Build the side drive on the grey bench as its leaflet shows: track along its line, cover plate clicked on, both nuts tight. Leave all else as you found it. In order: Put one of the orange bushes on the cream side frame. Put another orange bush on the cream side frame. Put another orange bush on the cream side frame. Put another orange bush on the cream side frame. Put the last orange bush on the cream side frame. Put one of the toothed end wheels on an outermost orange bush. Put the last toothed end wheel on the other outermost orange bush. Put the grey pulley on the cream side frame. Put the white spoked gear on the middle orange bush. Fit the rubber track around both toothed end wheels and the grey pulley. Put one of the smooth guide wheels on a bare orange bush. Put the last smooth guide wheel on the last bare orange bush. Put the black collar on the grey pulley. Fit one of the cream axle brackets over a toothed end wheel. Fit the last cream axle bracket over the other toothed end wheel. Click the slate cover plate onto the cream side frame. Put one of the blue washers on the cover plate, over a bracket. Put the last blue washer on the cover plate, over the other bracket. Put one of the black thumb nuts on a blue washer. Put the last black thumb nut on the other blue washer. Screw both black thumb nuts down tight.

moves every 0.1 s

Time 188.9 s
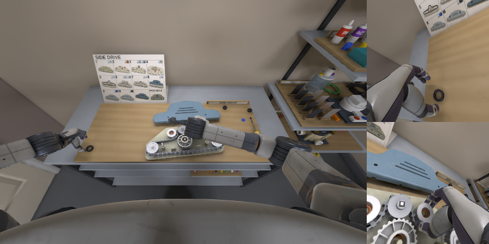C555 R517653344501600503535497594042t520519624i523577625m504575625r490543556l478542551e588607293 L377651325500600500541500409062t515491624i523414626m506414626r490460566l478461560e359555241 E500554

hold
hold
R498504498500501500500
hold
hold
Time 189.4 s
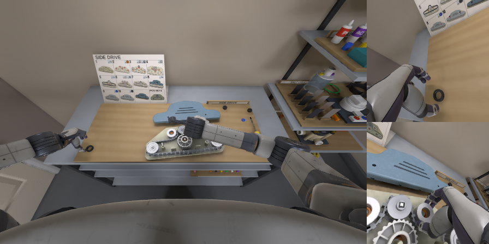C555 R517653344501600502536498593042t520519624i523577625m504575625r490543556l478542551e587608293 L377651325500600500541500409062t515491624i523414626m506414626r490460566l478461560e359555241 E500554

R499500500
hold
Rt503540486
hold
R500500500
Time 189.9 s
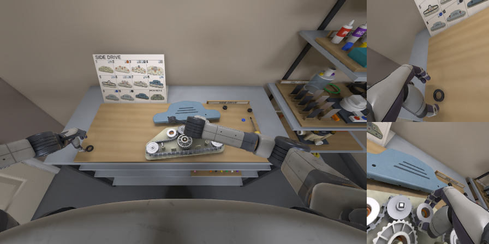C555 R517653344501600502536498593042t521519624i523577625m504575625r490543556l478542551e587607293 L377651325500600500541500409062t515491624i523414626m506414626r490460566l478461560e359555241 E500554

hold
hold
hold
Rt501541485
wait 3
Rt501539487i498477495m501480493 Lt500499500m500501500
Rt500520496i499489498m501490497 L500499499500499500500t500495500i501504500m500505500
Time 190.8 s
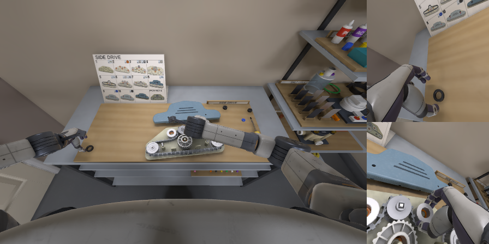C555 R517653344501600502536498593042t521518624i523577625m504575625r490543556l478542551e587607293 L377651325500600500541500409062t515491624i523414626m506415626r490460566l478461560e359555241 E500554

Rt500499500i500501500m500500501 L500499498
Rt500498500i500502500m500502500 L500499498500499499500t500495500i500504500m500505500
R500499499t500496500i500504500m500504500 Lt500497500i500505500m500504500
R499492498500499500500t499488500i500511500m500511499r500498502l500499502 Lt501491500m500505499r500500499l500500499
R501485498500498500500t497489500i500511500m501511500r500499504l501498503 Lt500499500m500501500r499500500l501500500
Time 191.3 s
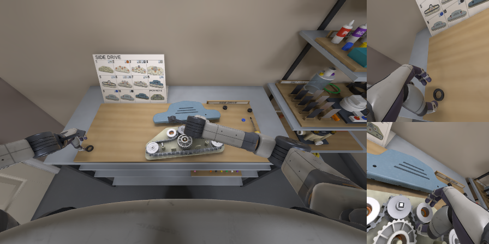C555 R517651344501600502535498594060t520510624i523586626m504583625r490542557l478541552e587607293 L377651324501600500542500409045t515482624i524421626m506422625r490460566l478461559e359554240 E500554

R508480499500492500500t496494500i500506500m502506500r500498507l501498506 Lt501488498i499506499m500506498r500500499l501500499
R516480500500486500500t496500500i501497500m502500500l501499503 Lt499503500i500500499m501499500r500500501l501500500
R521486501500481500500t497502500r500500504 Li500499500
R523493502500480500500r500500502l500500502 Lm500497501
R523498501500479500500i500499500r500500502 Lt500503500
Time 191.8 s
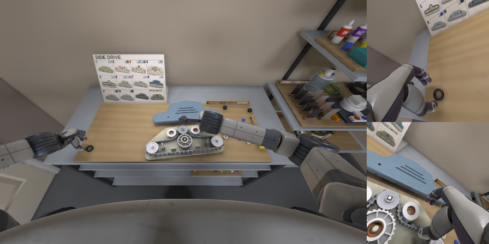C555 R526644344500600502509498600063t515508624i524586626m506586625r490541564l478540557e600600291 L377651324501600500542500409047t515484624i524422625m506422625r490460566l479461559e359554240 E500554

R522500501499479500500t500501500r500500502e536478486
R523500501499479500500r500500502l501500502e534477486
R523500502500480500500r500499501e531477485
R523500501500480500500r500499501
R522500501500480500500
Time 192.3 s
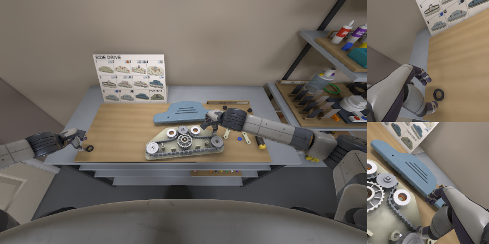C555 R537644344501600501473499596062t515508624i524585626m506586625r490540566l479539559e617590283 L377651324501600500542500409048t515485624i524422625m506422625r490460567l479461559e359555240 E500554

R522500501500480500500
R522500502499480501500 L500500500
R523500502499480500500
R523500502499479500500
R523501501500479500500
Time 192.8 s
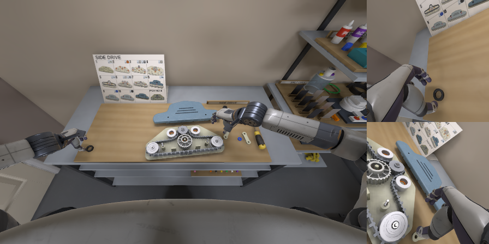C555 R548644345500600500441500581062t515508624i524585626m506586625r490540566l479539559e626579277 L377651324501600500542500409048t515485624i524422625m506422625r490460567l479461559e359555240 E500554

R523501501500480500500
R523502501500480500500
R523504501499479500500
R521508501499480500500
R519512501500482500500
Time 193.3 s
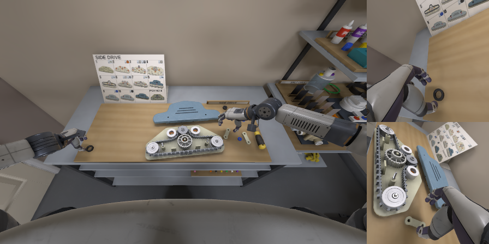C555 R559647346500600500418500557062t515508624i524585626m506586625r490540566l479539559e630573274 L377651324501600500542500409048t515485624i524422625m506422625r490460567l479461559e359555240 E500554

R513516500500487500500
R508517500500492500500
R503512500
R501505500500499500500
hold
hold
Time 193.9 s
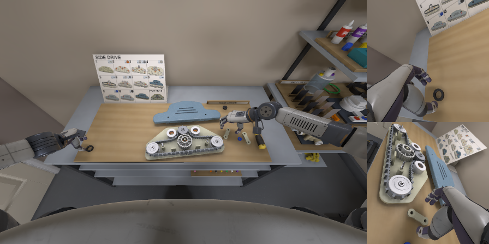C555 R562652346500600500412500548062t515508624i524585626m506586625r490540566l479539559e629576274 L377651324501600500542500409048t515485624i524422625m506422625r490460567l479461559e359555240 E500554

hold
L500509500
L500517501500500501500
L500523501
L499523501
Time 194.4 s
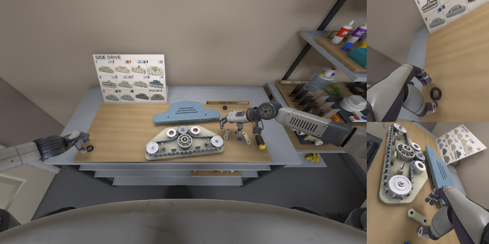C555 R562652346500600500412500548062t515508624i524585626m506586625r490540566l479539559e629576274 L377658325500600500542500409048t515485624i524422625m506422625r490460567l479461559e360557243 E500554

L500521500
L500517500
L500510500
hold
hold
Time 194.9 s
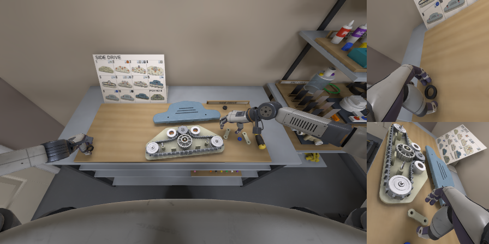C555 R562652346500600500412500548062t515508624i524585626m506586625r490540566l479539559e629576274 L377664325500600500542500409048t515485624i524422625m506422625r490460567l479461559e360560247 E500554

hold
Lt500495500i500505500m500505500
hold
Lt500495500i500505500m500505500
Lt500496500i500505500m500505500
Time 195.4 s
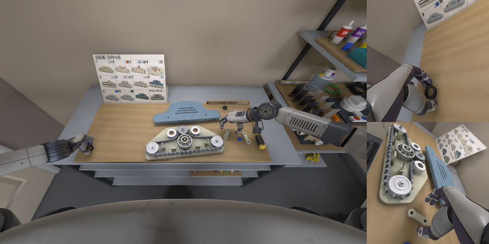C555 R562652346500600500412500548062t515508624i524585626m506586625r490540566l479539559e629576274 L377664325500600500542500409038t515480624i524427625m506427625r490460567l479461559e360559247 E500554

Lt500496500i500505500m500505500
Lt500496500i500505500m500505500
Lt500496500i500506500m500505500
Lt500501500i500506500m501500500
Lt500499500i500501500m500501500
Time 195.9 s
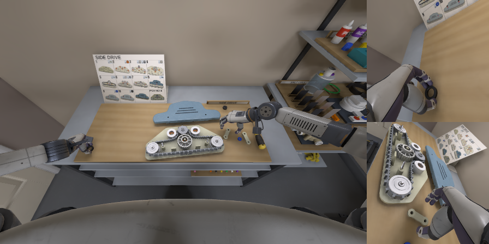C555 R562652346500600500412500548062t515508624i524585626m506586625r490540566l479539559e629576274 L377663325500600500542500409032t515479625i524433626m506431626r490460567l479461559e360559247 E500554

Lt500494499i499502499m500503499r500500499
Lt501488498i499503499m500505498r500500497l500500498
Lt501488498i499504499m500505498l500500497
Li500505499m500506498r500500497
Lt501489498r500500497l501500497
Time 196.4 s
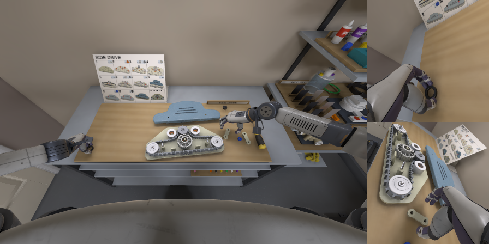C555 R562652346500600500412500548062t515508624i524585626m506586625r490540566l479539559e629576274 L377664325500600500542500409030t515477624i524433626m506432625r490460563l479461557e360559247 E500554

Lr500500497
Lt501488498r500500497l501499498
Lr500500497l500500498
Ll500500498
Lt501488497i499506498r500499497l500500498
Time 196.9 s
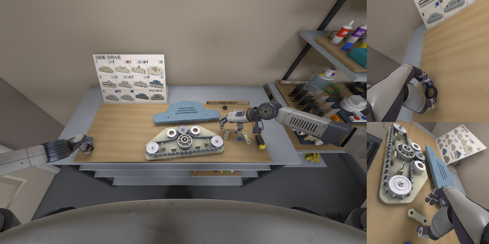C555 R562652346500600500412500548062t515508624i524585626m506586625r490540566l479539559e629576274 L377664325500600500542500409029t515477625i524433626m506432625r490460559l479461553e360559247 E500554

hold
hold
Li499505499r499499499l500499499
hold
L500498500
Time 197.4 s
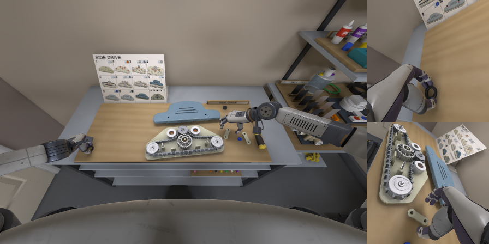C555 R562652346500600500412500548062t515508624i524585626m506586625r490540566l479539559e629576274 L377664325500600500542500409029t515477624i524433625m506432625r490459557l479460551e360559247 E500554

L501490500r500498499l500499499
L505481501500501500500
L520478504500504500500
L535480507500508500500
L548485510500510500500
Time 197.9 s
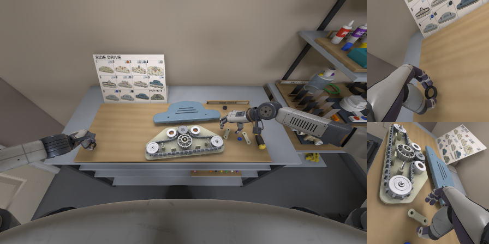C555 R562652346500600500412500548062t515508624i524585626m506586625r490540566l479539559e629576274 L387655326500600500536500407029t515477624i524433625m506432625r490457556l478459551e360558246 E500554

L553489511500511500500
L555492511500511500500
L555492511500512500500
L556492511500512500500e507509530
L555492510500511500500
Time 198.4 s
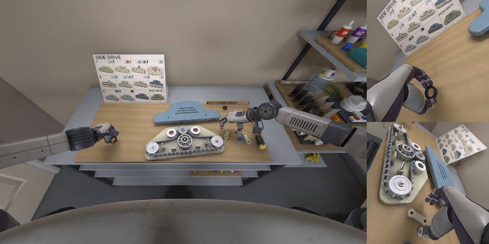C555 R562652346500600500412500548062t515508624i524585626m506586625r490540566l479539559e629576274 L414651332499600500517500401029t515477624i524433625m506432625r490457556l478459551e362563257 E500554

L555492511500511500500
L556492510500512499500
L554492511500512499500
L554492510500511500500e520510538
L554492511500511500500e523508540
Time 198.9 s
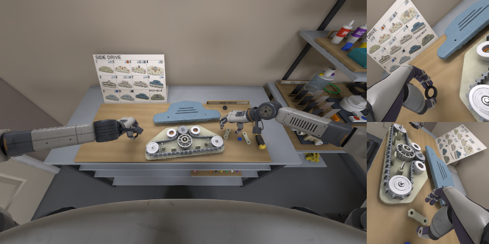C555 R562652346500600500412500548062t515508624i524585626m506586625r490540566l479539559e629576274 L442646337499600500497500400029t515477624i524433625m506432625r490457556l478459551e370569275 E500554

L555492511500511500500e525508539
L556492511500512500500e528508538
R500500500 L555492510500511500500e530506537
L555491511500511500500
L555491510500511499500
